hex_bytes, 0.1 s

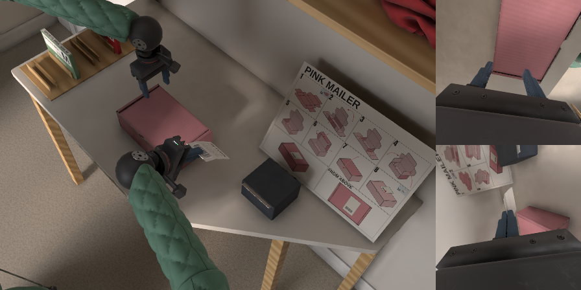R -57 1009 668, 62 53 58, -39 85 -36, 0. L -183 1041 920, 2 100 2, -74 3 -68, 65. Base. Camera 1185, 0 82 57, 100 0 0

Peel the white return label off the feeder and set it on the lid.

6E27FD816800800800FFF80080080080080080068D800800800
